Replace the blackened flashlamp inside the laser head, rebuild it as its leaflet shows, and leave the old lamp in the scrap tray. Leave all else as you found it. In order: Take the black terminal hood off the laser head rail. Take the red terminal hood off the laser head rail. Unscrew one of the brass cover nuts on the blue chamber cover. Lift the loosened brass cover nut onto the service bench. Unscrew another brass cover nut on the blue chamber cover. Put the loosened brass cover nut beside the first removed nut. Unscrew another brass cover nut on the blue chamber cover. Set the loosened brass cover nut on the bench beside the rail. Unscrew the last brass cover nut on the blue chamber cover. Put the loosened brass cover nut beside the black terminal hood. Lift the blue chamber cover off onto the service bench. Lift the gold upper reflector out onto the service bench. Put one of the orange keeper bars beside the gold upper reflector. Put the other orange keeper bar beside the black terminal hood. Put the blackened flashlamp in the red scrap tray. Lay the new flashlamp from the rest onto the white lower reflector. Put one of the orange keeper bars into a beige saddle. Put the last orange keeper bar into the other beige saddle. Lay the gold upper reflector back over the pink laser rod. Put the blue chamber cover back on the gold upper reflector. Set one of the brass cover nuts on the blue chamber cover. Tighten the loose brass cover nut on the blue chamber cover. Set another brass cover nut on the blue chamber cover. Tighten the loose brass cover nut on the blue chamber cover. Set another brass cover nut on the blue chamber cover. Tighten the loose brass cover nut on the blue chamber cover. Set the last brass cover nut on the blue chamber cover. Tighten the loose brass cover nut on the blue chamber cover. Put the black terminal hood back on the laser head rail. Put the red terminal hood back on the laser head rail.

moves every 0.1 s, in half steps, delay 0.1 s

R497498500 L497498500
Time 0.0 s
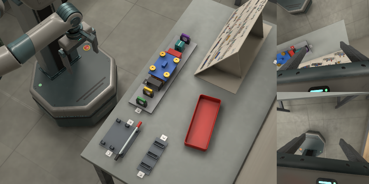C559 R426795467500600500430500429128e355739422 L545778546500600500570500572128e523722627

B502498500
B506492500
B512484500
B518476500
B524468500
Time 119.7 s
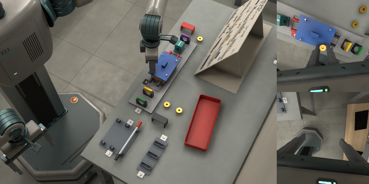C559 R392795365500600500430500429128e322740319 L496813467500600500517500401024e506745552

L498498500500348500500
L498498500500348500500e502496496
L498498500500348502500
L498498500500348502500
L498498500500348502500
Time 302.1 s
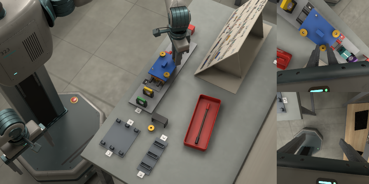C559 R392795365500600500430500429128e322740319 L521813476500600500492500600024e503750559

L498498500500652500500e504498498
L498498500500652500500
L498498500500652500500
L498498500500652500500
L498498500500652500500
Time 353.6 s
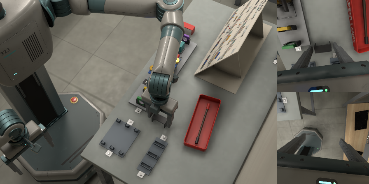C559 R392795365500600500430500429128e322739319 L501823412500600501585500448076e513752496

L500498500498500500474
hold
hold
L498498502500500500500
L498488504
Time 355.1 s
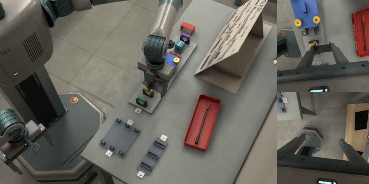C559 R392795365500600500430500429128e322740319 L499805442500600500585499447059e513744526

L489510587
L493512555
L496510526
hold
hold
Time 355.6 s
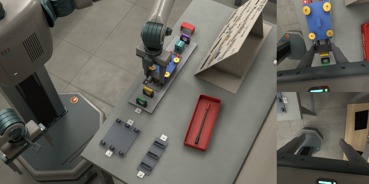C559 R392795365500600500430500429128e322740319 L498807453500600500585500447059e511746537

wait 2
L498510502
L498526502
L496542502
L496550502
L498550502
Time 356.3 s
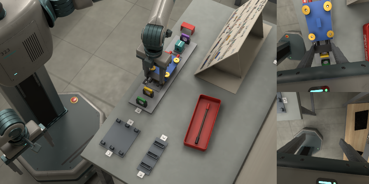C559 R392795365500600500430500429128e322740319 L497812453500600500585500447059e511748537

L498546502
L498534500
L498522500
hold
hold
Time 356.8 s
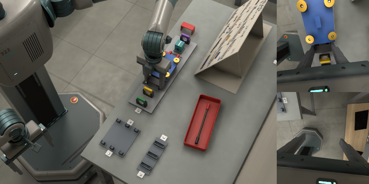C559 R392795365500600500430500429128e322740319 L497820453500600500585500447059e511751537

L498500502
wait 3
L498504502
L498508502
L498512502
L498514502
hold
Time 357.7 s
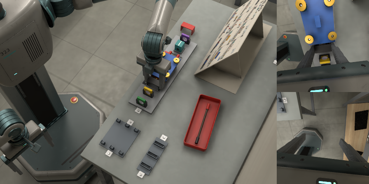C559 R392795365500600500430500429128e322740319 L497820453500600500585500447059e511752537

hold
L498506502
L498498504e500496502
L498494504e502490500
L498492504
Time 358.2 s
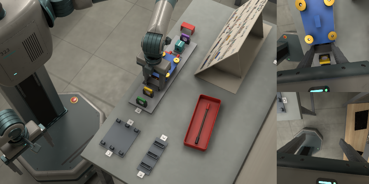C559 R392795365500600500430500429128e322740319 L497820453500600500585500447059e511751537

hold
hold
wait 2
L498498502500500500500
hold
hold
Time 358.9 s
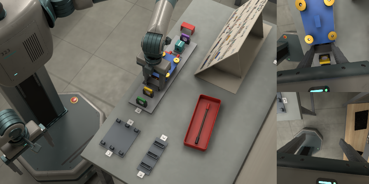C559 R392795365500600500430500429128e322740319 L497820453500600500585500447059e511751537

hold
L498498502
hold
hold
hold
L498498502500500500513
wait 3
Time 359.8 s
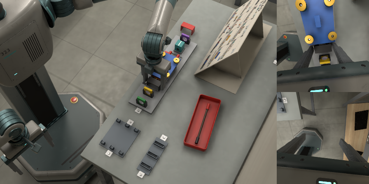C559 R392795365500600500430500429128e322740319 L497820454500600500585500447072e511751537

L498494500
L498474500
L498452502
L502430508
L507424518
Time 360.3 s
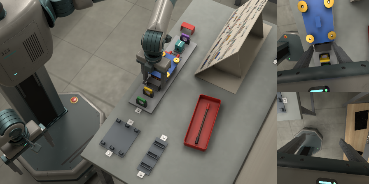C559 R392795365500600500430500429128e322740319 L497815454500600500585500447072e511748537

L521440545
L536464572
L550486601
L561496621500500500504
L566498630
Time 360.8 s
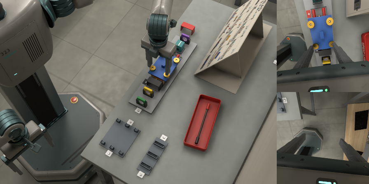C559 R392795365500600500430500429128e322740319 L505807468500600500585500447074e506747553

L568498634
L568498634
L568498634
L570498632
L568498634
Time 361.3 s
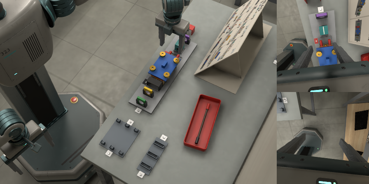C559 R392795365500600500430500429128e322740319 L520807495500600500585500447076e493749576

L568498634
L568502632
L566518628
Re504502500 L559534619e458510543
L546542593
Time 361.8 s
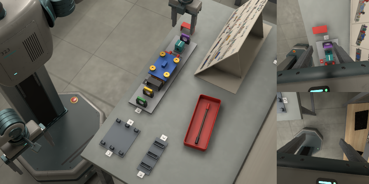C559 R392795365500600500430500429128e322740319 L534810522499600500585500447076e481750588

L532536564
L518524535
hold
hold
hold
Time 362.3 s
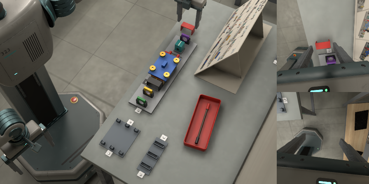C559 R392795365500600500430500429128e322740319 L538815530500600500585500447076e479751591

L496500500
L496508500
L496518498
L498532498
L498540498
L498536498
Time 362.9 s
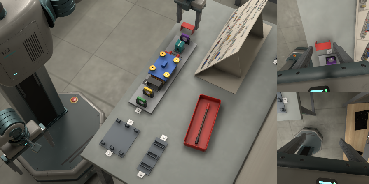C559 R392795365500600500430500429128e322740319 L538819530500600500585500447076e479751591

L498526500
hold
hold
hold
L498498500500500500474
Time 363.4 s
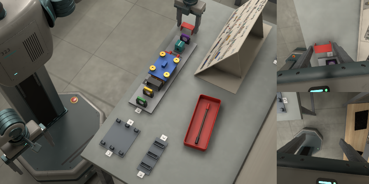C559 R392795365500600500430500429128e322740319 L538823530500600500585500447076e479751591

hold
hold
hold
L496494500
L496484500
L496466498
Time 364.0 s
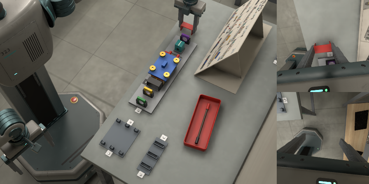C559 R392795365500600500430500429128e322740319 L538823530500600500585500447059e479751591

L493436490
L489412479
L477408455
L466420430
L454448407
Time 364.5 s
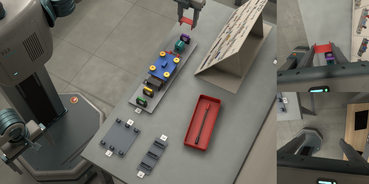C559 R392795365500600500430500429128e322740319 L536808524500600500585500447059e481750589

L447472391
L443490383
L443496381
L445498387498500500500
L450500397e546492437
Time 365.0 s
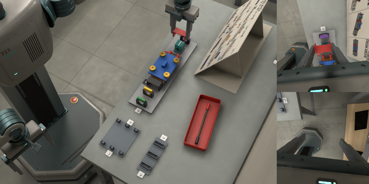C559 R392795365500600500430500429128e322740319 L525805501500600501585500447059e491749578

L461506420e535492448
L473510446
L484510471
hold
hold
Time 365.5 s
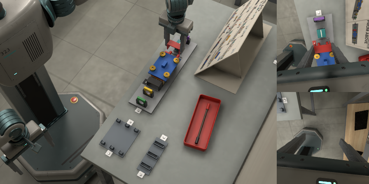C559 R392795365500600500430500429128e322740319 L520807490500600500585500447059e496748571

hold
L498510500
L498526500
L498542500
L498550500
L498550500
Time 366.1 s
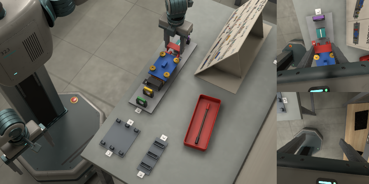C559 R392795365500600500430500429128e322740319 L520811490500600500585500447059e496749571

L498544500
L498532500
L496522500
hold
L498504500
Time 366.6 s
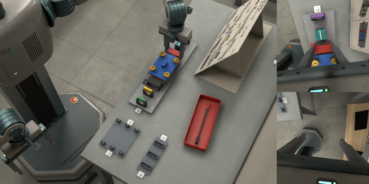C559 R392795365500600500430500429128e322740319 L520820490500600500585500447059e496751571

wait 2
L498502500
L498508500
L498512500
L498514500
hold
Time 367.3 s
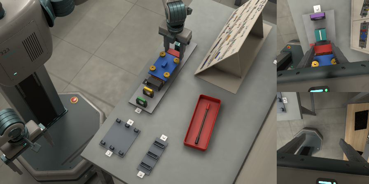C559 R392795365500600500430500429128e322740319 L520820490501600500585499447059e496751571

hold
L498508500
L496500500
L496496500
L496492500
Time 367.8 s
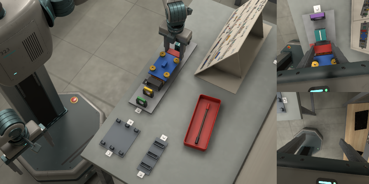C559 R392795365500600500430500429128e322740319 L520820490500600500585500447059e496751571

hold
hold
hold
L496496500
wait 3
L496496500500500500513
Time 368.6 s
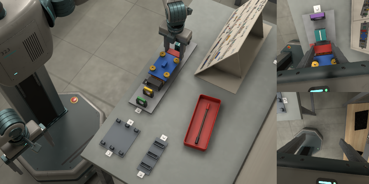C559 R392795365500600500430500429128e322740319 L520820490500600500585500447059e496751571

hold
hold
hold
L498492500
L498474500
L496446502
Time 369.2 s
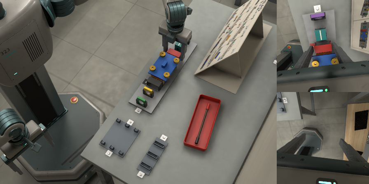C559 R392795365500600500430500429128e322740319 L520820490500600500585500447072e496751571

L488410507
L475386514
L454376527
L434382540
L417398553
